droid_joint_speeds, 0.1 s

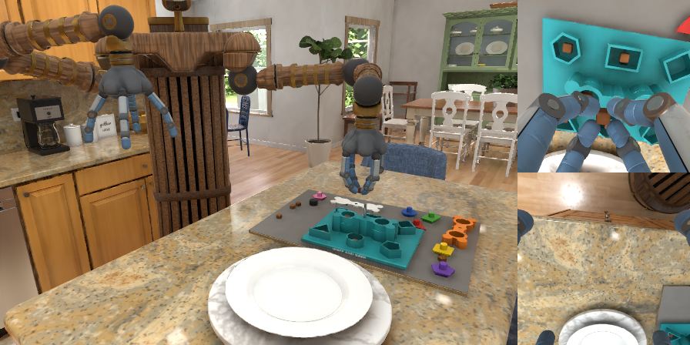R joints 47 104 -75 117 109 -96 -17, 569 -146 351, 0 0 -100, 0 100 0, 195, tips 0 -110 179, 109 0 179, 0 109 179, -109 0 179. L joints 70 93 -94 98 93 -86 -54, 661 497 165, -1 -1 -100, -15 99 -1, 19, tips 0 19 179, 20 0 179, 0 -20 179, -19 -1 179. Torso joints 402. Base. Camera 1590 7 543, -93 18 -31, 20 98 -3

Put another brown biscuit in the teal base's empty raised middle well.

[0.00, 0.01, 0.01, 0.00, 0.01, 0.00, 0.00, 0.00, 0.000, 0.000, 0.000, 0.000, 0.000, 0.000, 0.000, 0.000, 0.000, 0.000, 0.000, 0.000, -0.33, -0.10, -0.07, -0.75, -0.04, 0.04, -0.69, 0.98, 0.000, 0.000, 0.000, 0.000, 0.000, 0.000, 0.000, 0.000, 0.000, 0.000, 0.000, 0.000, -0.004, 0.000, 0.000, 0.00]
